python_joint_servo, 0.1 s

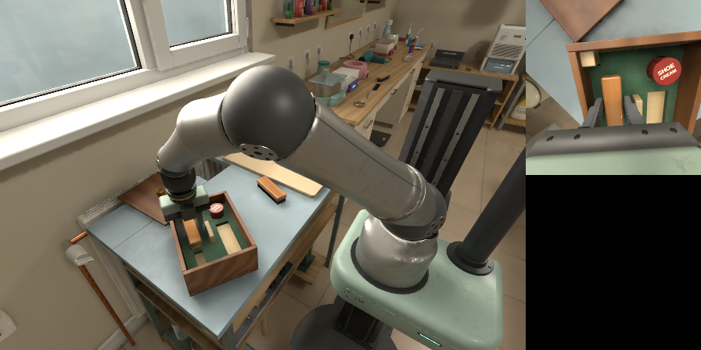R joints 29 47 -55 109 50 52 12, 215 -458 73, 0 0 -100, -86 51 0, 38. Torso joints 488. Base. Camera 515 -13 625, -66 -46 -60, -57 82 -1
arm.servo_j([0.500, 0.822, -0.953, 1.900, 0.865, 0.900, 0.206])
arm.gripper.move(0.038)
torso.move(0.488)
base.move(0.000, 0.000, 0.000)

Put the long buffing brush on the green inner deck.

arm.servo_j([0.494, 0.814, -0.961, 1.899, 0.856, 0.907, 0.212])
arm.gripper.move(0.046)
